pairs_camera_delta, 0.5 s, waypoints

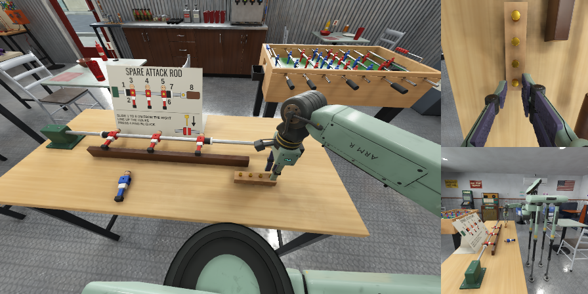R 179 85 502, 0 68 73, 8 -73 68, 25. Base. Camera 494, 0 -68 -74

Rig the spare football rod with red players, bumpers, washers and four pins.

position x=+0 y=+10 z=+12 rotation rx=+0.1 ry=+0.0 rz=+0.0 | base forward=+0 left=+0 turn_left=+0.0
